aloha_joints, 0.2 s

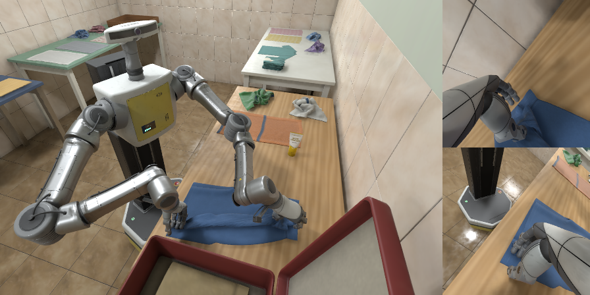R joints 44 63 -46 131 85 -88 -41, 484 -256 35, 15 -37 -92, -33 86 -40, 27, tips 15 29 134, 25 72 135, 6 72 136, -11 73 131. L joints 77 9 -70 49 36 -90 72, 806 32 45, -11 28 -95, -93 -37 0, 54, tips 13 -16 134, 24 -86 135, 6 -86 135, -11 -86 131. Torso joints 623. Base. Camera 935 -513 834, -49 59 -64, 77 63 0
[1.343, 0.149, -1.221, 0.860, 0.625, -1.567, 1.262, 0.52, 0.013, -0.016, 0.134, 0.024, -0.086, 0.135, 0.006, -0.086, 0.135, -0.011, -0.086, 0.131, 0.770, 1.106, -0.794, 2.281, 1.489, -1.535, -0.713, 0.26, 0.015, 0.029, 0.134, 0.025, 0.072, 0.135, 0.006, 0.072, 0.136, -0.011, 0.073, 0.131, 0.623, 0.000, 0.000, 0.000]

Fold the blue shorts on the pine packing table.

[1.335, 0.185, -1.187, 0.930, 0.617, -1.572, 1.287, 0.52, 0.013, -0.015, 0.134, 0.024, -0.086, 0.135, 0.006, -0.086, 0.135, -0.011, -0.086, 0.131, 0.769, 1.120, -0.792, 2.264, 1.498, -1.540, -0.739, 0.26, 0.015, 0.029, 0.134, 0.025, 0.073, 0.135, 0.006, 0.073, 0.135, -0.011, 0.073, 0.131, 0.623, 0.000, 0.000, 0.000]
